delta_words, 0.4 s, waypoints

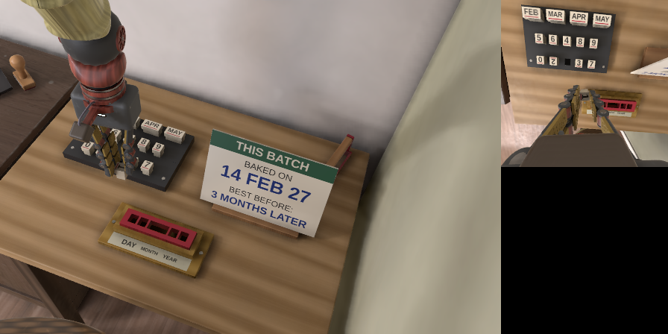R -181 672 510, 0 100 -1, 98 0 -20, 19. Camera 785, 7 79 61, 100 -8 0

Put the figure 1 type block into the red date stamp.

R right 10 near 27 ccw 26 close 19
